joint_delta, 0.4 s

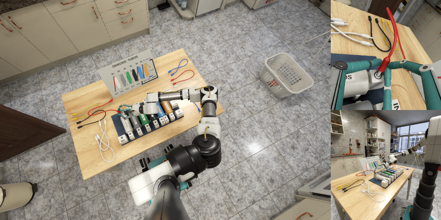R joints 57 41 -85 104 -144 18 -65, 544 106 87, 49 74 -46, 84 -54 2, 8, tips 0 -15 199, 4 7 197, -4 7 196. Torso joints 382. Base. Camera 46 -32 1121, 32 -16 -93, -44 -90 0

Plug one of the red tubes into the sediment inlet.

R519509483509523516498504t500522492i483486491m517485491 B500500500
